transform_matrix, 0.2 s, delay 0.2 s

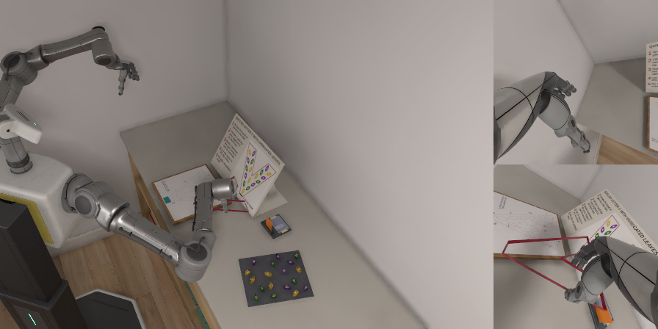R 452 -562 143, 1 -2 -100, 99 14 1, 53, tips 13 14 134, 25 84 136, 7 84 135, -11 44 64. L 672 -54 492, 0 0 -100, -100 0 0, 104, tips 9 10 133, 25 -112 135, 6 -113 135, -11 -113 131. Base. Camera -747 -995 1547, 70 20 -68, 29 -96 1
right matrix: -0.145 0.989 0.013 0.452 0.989 0.145 -0.022 -0.562 -0.024 0.009 -1.000 0.143; gripper: 0.053; thumb: 0.013 0.014 0.134; index: 0.025 0.084 0.136; middle: 0.007 0.084 0.135; ring: -0.011 0.044 0.064
left matrix: 0.000 -1.000 -0.002 0.672 -1.000 0.000 0.003 -0.054 -0.003 0.002 -1.000 0.492; gripper: 0.104; thumb: 0.009 0.010 0.133; index: 0.025 -0.112 0.135; middle: 0.006 -0.113 0.135; ring: -0.011 -0.113 0.131
base: 0.000 0.000 0.000

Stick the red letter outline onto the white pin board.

right matrix: -0.281 0.960 0.004 0.504 0.960 0.281 0.014 -0.479 0.013 0.008 -1.000 0.112; gripper: 0.039; thumb: 0.013 0.020 0.133; index: 0.025 0.081 0.135; middle: 0.007 0.082 0.135
left matrix: 0.000 -1.000 -0.001 0.672 -1.000 0.000 0.001 -0.053 -0.001 0.001 -1.000 0.492
